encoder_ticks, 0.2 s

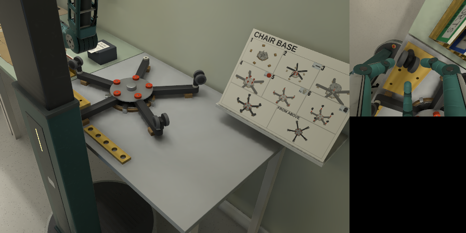R joints -88 9 85 40 -94 91, 21 350 893, 0 0 -100, 100 1 0, 63, tips 0 -40 153, 34 20 153, -35 20 152. Torso joints 840. Base. Camera -444 -884 1640, 57 55 -61, 71 -70 4
1044,2148,3012,2502,980,3078,63,0,-40,153,34,20,153,-35,20,152,840,0,0,2048

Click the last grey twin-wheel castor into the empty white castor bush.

1046,2153,2953,2501,1021,3042,62,0,-40,153,34,20,153,-35,20,152,840,0,0,2048
